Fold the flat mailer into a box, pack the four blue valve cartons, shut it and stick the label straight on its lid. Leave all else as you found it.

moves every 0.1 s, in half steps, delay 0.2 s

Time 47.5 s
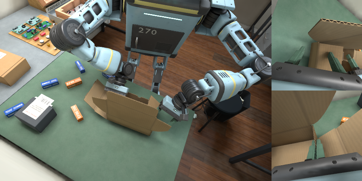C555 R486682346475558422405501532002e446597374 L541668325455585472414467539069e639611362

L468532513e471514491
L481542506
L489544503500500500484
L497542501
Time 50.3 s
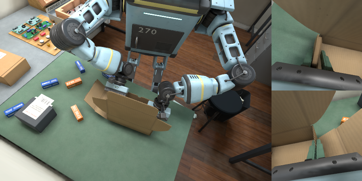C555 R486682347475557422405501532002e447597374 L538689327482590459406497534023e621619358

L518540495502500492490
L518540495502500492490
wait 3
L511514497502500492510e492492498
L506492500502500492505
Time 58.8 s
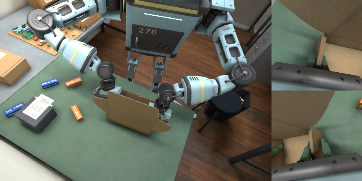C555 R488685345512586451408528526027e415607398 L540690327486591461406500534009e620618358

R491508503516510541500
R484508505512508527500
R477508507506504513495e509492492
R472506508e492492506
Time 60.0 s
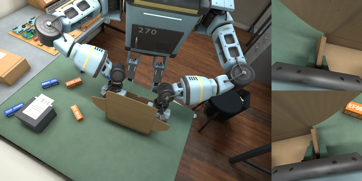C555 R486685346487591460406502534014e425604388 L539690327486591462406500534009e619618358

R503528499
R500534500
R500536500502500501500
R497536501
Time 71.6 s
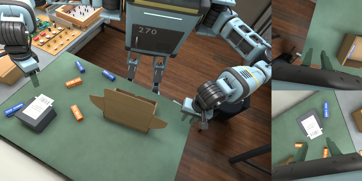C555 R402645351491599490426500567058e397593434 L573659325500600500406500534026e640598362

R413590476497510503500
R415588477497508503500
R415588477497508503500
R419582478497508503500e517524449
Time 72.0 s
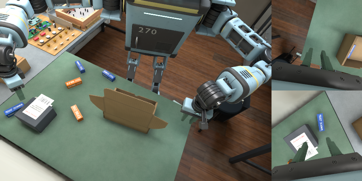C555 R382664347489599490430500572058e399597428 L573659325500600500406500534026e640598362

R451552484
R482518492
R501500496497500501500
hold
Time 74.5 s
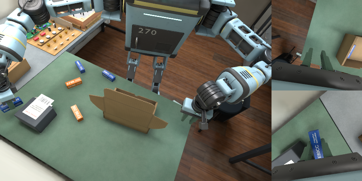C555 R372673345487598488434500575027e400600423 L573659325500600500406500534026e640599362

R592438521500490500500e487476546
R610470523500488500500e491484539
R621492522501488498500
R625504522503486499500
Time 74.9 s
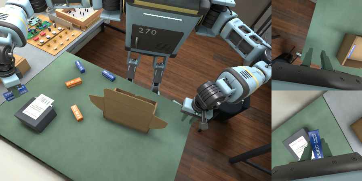C555 R389658350487598487430500571027e397595433 L573659325500600500406500534026e640598362

R625504522503486499500
R625504522501488498500
R625504522501488498500
R623504523501488498500e508496469
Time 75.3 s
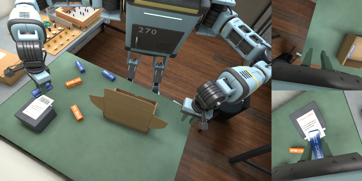C555 R416659355489598487423500564027e397596434 L573660325500600500406500534026e640598362

R624504521500488500500e509492461
R624502519500488500500
R623504517501488498500
R623504510501486498500
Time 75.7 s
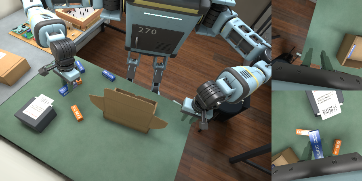C555 R443660360489598486418499557027e399595426 L573660326500600500406500534026e640599362

R625508503501486498500e543498407
R623510491500488500500e554498398
R623510485500488500500e567502396
R619512476501488498500e579506399
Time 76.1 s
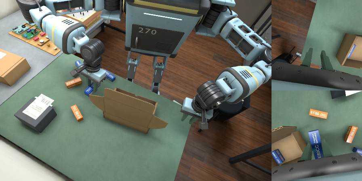C555 R470661361491598485413500548027e408595406 L573659325500600500406500534026e640598362

R621514470501488498500
R620516467500488500500
R621514466498486499500
R619516465498486499500
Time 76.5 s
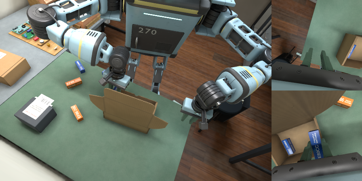C555 R496664355492599485409499541027e428597385 L573659325500600500406500534026e640598362

R612514467499488497500
R568508480e562502470
R523502493500498500500e522496490
hold
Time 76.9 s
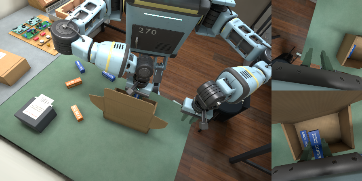C555 R518667349494599484406500533027e447600374 L573660325500600500406500534026e640599362

hold
hold
hold
R497538495
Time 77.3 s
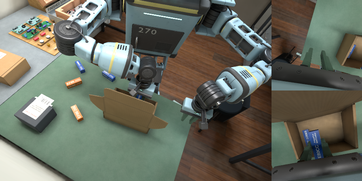C555 R518667349494599484406500533027e447599374 L573660325500600500406500534026e640598362

R496578492
R497598497
R498590499
R500564500
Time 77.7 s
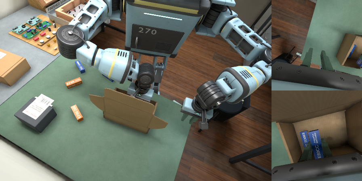C555 R518683348494599484406499533027e448607374 L573660325500600500406500534026e640598362

R500534500498498499508
R500512500
R499506502500500500500
hold
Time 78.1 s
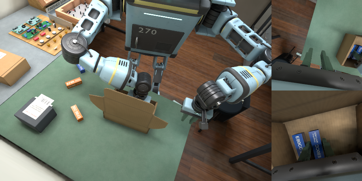C555 R518690348494598483405500532035e450612375 L573659325500600500406500534026e640598362

R500500500
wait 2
R500452500 L554500515
R500406500 L608500531
R503386499 L633500539
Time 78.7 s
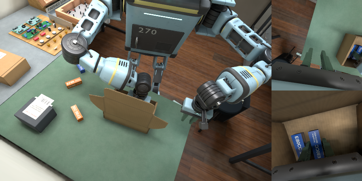C555 R518689348494599484406500533035e449611375 L574659326500600500406500535026e644599364

R502398501 L630502540
R498438499 L626502539e592492587
R498480499e501482498 L617500536
L572500523
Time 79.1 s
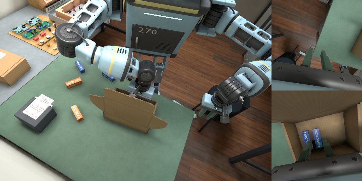C555 R518667348494598483405500533035e447600374 L602660334499600499406500534026e666598381

L525500508
hold
hold
hold
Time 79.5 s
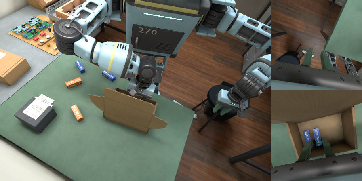C555 R518666348494598483405500533035e447599374 L615660339499600499406500534026e672598389

hold
B499500496
B496498483
B492496465
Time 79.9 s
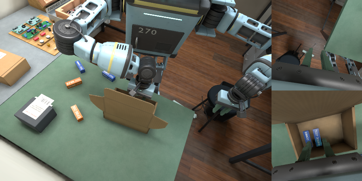C555 R518666348494598484405500533035e447599374 L614660338500600500406500534026e672598388

B488494450
B485493440
B484493436
B484494437
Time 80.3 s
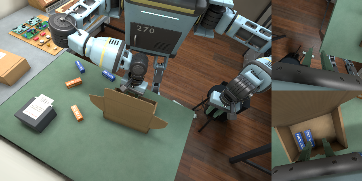C555 R504666356492598484410500543035e435599393 L599660335500600500411500545026e660598376

B486494444
B490495456
L501500498 B494497473
B498499490
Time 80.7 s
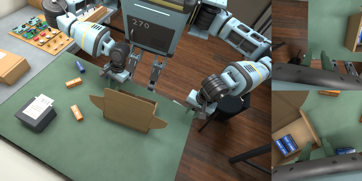C555 R485666371490598486419500559035e424599419 L574660334500600500420500560026e643598364

hold
hold
hold
hold
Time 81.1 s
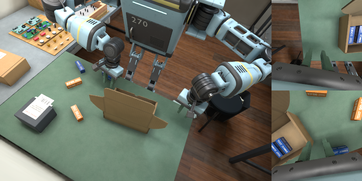C555 R482666374489598486421500561035e423599421 L570660333500600500422500563026e641598363

R498504520501524498523 L503500505
R496510539500550494500 L506500508
R495514547501560492500
R493512546501560492500
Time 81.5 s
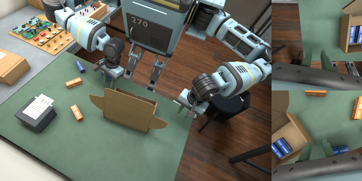C555 R482667378489599489433501575050e422600423 L571660334500600500422500563026e642598363

R494512544500560494500
R494512544500560494500
R496512545502558492500
R496512545502558492500
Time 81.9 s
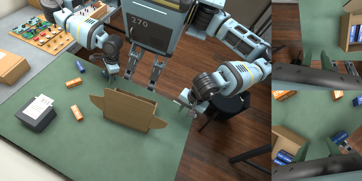C555 R480670387490599493468504595058e418605427 L571660335500600500422500563026e642598363

R496512545500560494500e482514524
R496512545500560494500
R496512545501560492500
R497512543501560492500
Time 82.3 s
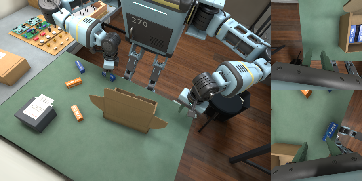C555 R479672396494600497512504599058e413608433 L571660335500600500422500563026e642598363

R497512543502560494500
R497512541502556494500
R498506525501534496500 L500500500
R499502510501512498500
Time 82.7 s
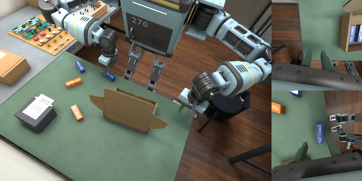C555 R478675407499600500558501582058e409613440 L571660335500600500422500563026e642598363

hold
hold
R503530499500498500488
R503560499e508526501
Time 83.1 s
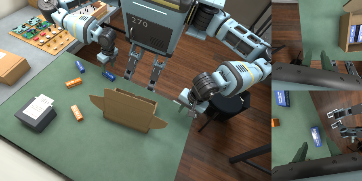C555 R478675408500600500562500578058e409614441 L571660335500600500422500563026e642598363

R502572501
R502566501
R502542501500498500500
hold
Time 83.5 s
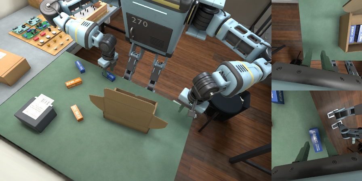C555 R478688408500600501562500579046e410621442 L571660335500600500422500563026e642598363

hold
R500498500500500500478
hold
R500500500
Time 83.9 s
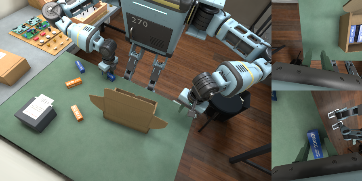C555 R479691408500600500561500579046e411622442 L571660335500600500422500563026e642598363

hold
hold
hold
R504450493
R507402483500494500500
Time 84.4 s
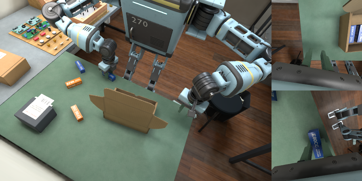C555 R479691408500600500561500579027e411622442 L571660335500600500422500563026e642598363

R514402471500472500500
R520430464500448500500e515450459
R524444453500438500500e524454453
R526450445500438500500
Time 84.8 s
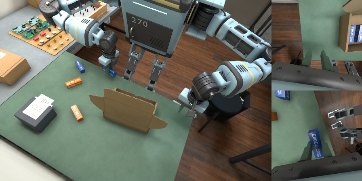C555 R481674404500600500549500587027e412611436 L571660335500600500422500563026e642598363

R530460438500438500500
R534468433501438498500
R534480435502438501500
R532490439500438500500
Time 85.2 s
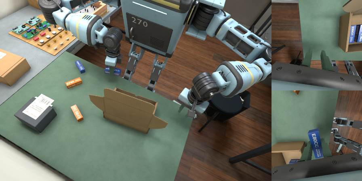C555 R487664392500600500504500600027e419605425 L571660335500600500422500563026e642598363

R530498440500438500500
R530502440500438500500
R532508439498436499500
R534510435498436499500
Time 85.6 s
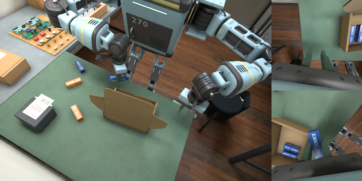C555 R494662378500600501459499591027e430603417 L571660335500600500422500563026e642598363

R534514433500438500500
R535514431500438500500
R534516433500438500500
R533514437498440499500
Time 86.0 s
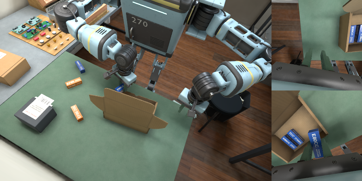C555 R502665364500600500422499563027e442604409 L571660335500600500422500563026e642598363

R521510461498464499500
R507504485500488500500
R498500499500498500500
hold
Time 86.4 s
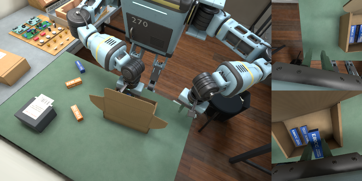C555 R508667354500600500406500533027e451605406 L571660335500600500422500563026e642598363

R498506499498500499500
R499540496
R497576495
R499594497
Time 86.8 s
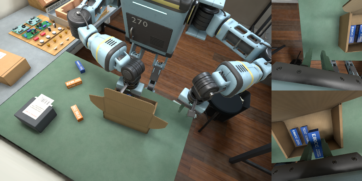C555 R507668353500600499405500533027e451607406 L571660335500600500422500563026e642598363

R498590499
R500562500
R502534501500500500508
R500514500
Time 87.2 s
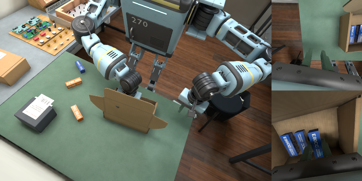C555 R507687353500600500406500533027e454616407 L571660335500600500422500563026e642598363

hold
hold
hold
hold
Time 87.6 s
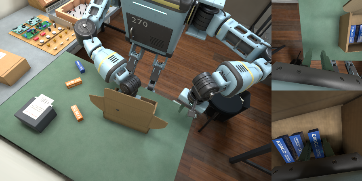C555 R507690353500600500406500533035e455617407 L571660335500600500422500563026e642598363

R500444500
R497392501500502500500
R488384511500510500500
R474410527500522500500
R454448544500540500500
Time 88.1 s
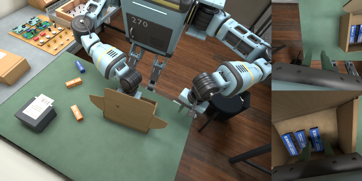C555 R506675353500600500406500534035e450608406 L571660335500600500422500563026e642598363

R439480560500554500523
R431498570502562501500
R428500571502564501500
R426504573500564500500e419498562
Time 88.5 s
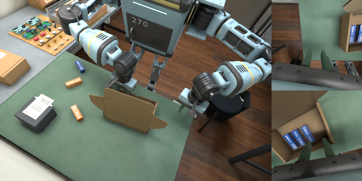C555 R496666364500600499422500562049e434605414 L571660335500600500422500563026e642598363

R424508572500562500500e421498567
R427508571503564499500
R432510566503562499500
R433510563500562500500
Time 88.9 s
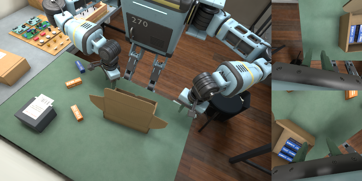C555 R479667379500600499459501591058e417605428 L571660335500600500422500563026e642598363

R433514564500562500500
R430514568502564501500
R430514568502562501500
R430514568502562501500
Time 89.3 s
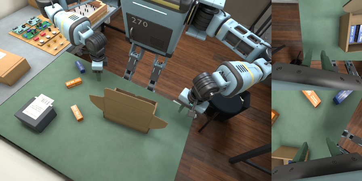C555 R465669393501600499505501600058e405607446 L571660335500600500422500563026e642598363

R430514568499562502500e466494598
R428514567499564502500e473490603
R428514567500562500500
R427514569502562501500
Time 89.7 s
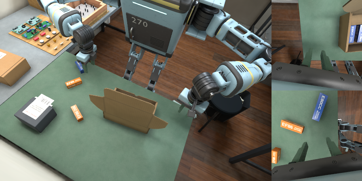C555 R449672408500600499550501587058e397606468 L571660335500600500422500563026e642598363

R435514565502558501500
R460506540500536500500
R487502513500512500500
R499500497
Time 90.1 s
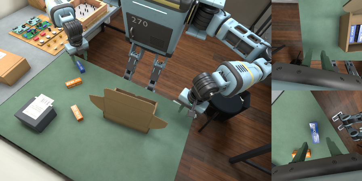C555 R434675421500600500582500557058e395605487 L571660335500600500422500563026e642597363

hold
R501506498500500500488
R500530500
R500558500
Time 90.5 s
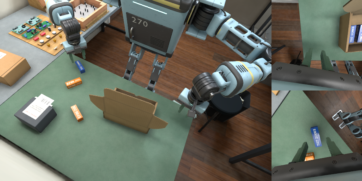C555 R434675422500600500583500555056e395605487 L571660335500600500422500563026e642597363

R503570499500498500500
R503566499
R501540498
R500514500
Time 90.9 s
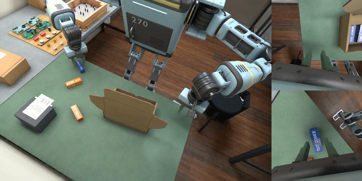C555 R434689421500600500583500556046e396610484 L571660335500600500422500563026e642597363

hold
R500500500500500500478
R500500500
hold
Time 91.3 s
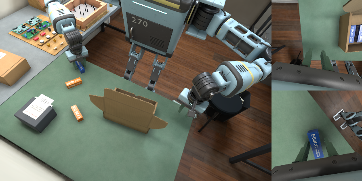C555 R434691421500600500583500556046e396611484 L571660335500600500422500563026e642597363

hold
hold
hold
R507448492500498500500e496476494
R516400482500490500500
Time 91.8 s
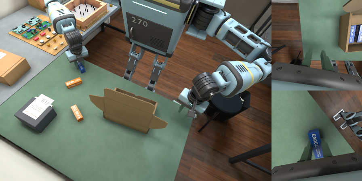C555 R434691421500600500583500556027e396611484 L571660335500600500422500563026e642597363

R531402468500468500500
R544428455502446501500
R551446445502436501500
R555454440500436500500
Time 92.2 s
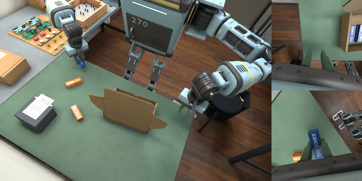C555 R439674417500600500573500568027e395605477 L571659335500600500422500563026e642598363

R560462438501436498500e517486409
R563466436501436498500e525484405
R561476436500436500500
R561486436500436500500
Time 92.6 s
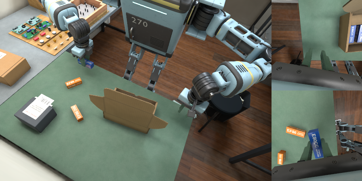C555 R451664404500600500532500595027e399602457 L571660335500600500422500563026e642598363

R561494436498436499500
R561498436498436499500
R563504434500436500500
R563510434500436500500
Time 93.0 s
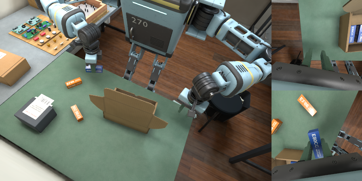C555 R466662388500600500478500598027e408602439 L571660335500600500422500563026e642598363

R563514434501436498500
R564514432501436498500e563500434
R566512433498436499500
R566512431498436499500
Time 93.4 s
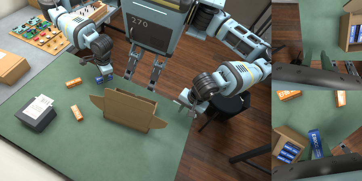C555 R479664376500600501440499580027e422603423 L571660335500600500422500563026e642598363

R564514432500436500500
R560512438500440500500
R538506462498462499500
R513502487
